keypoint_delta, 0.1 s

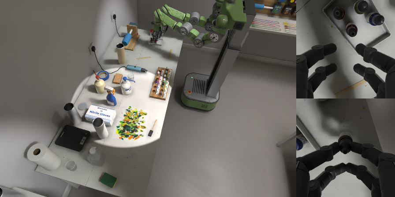R 187 1251 1810, 0 100 0, 62 0 78, 11, tips 19 -14 146, 18 14 146, -18 6 143, -18 -6 143. L 105 1215 1656, 0 100 -1, 77 1 64, 28, tips 19 22 147, 18 -22 146, -18 -22 146, -18 22 146. Base. Camera 1328, 1 82 58, 100 -1 0

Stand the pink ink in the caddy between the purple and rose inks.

R500500500507500509493500491t500513494i501481491m500490495r500510495 L499500519497500497502500505t500500500i500500500m500500500r500499500 B500500500
